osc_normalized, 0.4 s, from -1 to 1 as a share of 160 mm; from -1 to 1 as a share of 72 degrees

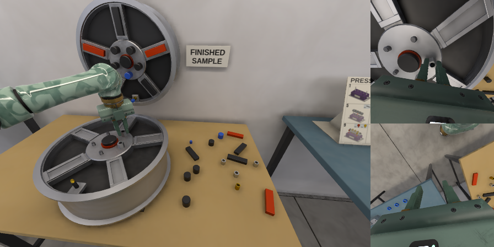R 391 -421 282, 1 0 -100, 0 100 0, 50. L 518 426 185, 0 0 -100, 83 -55 0, 18. Base. Head 21 34. Camera 194 32 527, 77 30 -56, 37 -93 0

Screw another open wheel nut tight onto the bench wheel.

[0.000, 0.000, 0.000, 0.000, 0.000, 0.000, 0.09, 0.003, 0.002, -0.002, -0.005, 0.000, -0.636, 1.00, 0.000, 0.000, 0.000, 0.000, 0.000]
